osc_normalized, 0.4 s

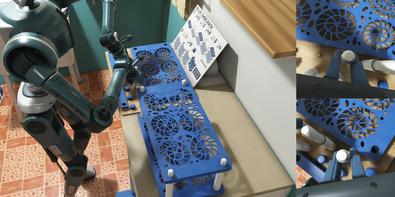R 432 40 117, 34 46 -82, 81 -59 0, 18. L 411 179 117, 57 9 -82, 15 -99 0, 18. Base. Camera 390 -1112 1086, 5 73 -69, 100 -8 -1

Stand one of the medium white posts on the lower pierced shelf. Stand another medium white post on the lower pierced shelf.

[-0.001, 0.000, 0.110, 0.000, 0.000, 0.000, 0.99, 0.000, 0.000, 0.053, 0.000, 0.000, 0.000, 0.99, 0.000, 0.000, 0.000]
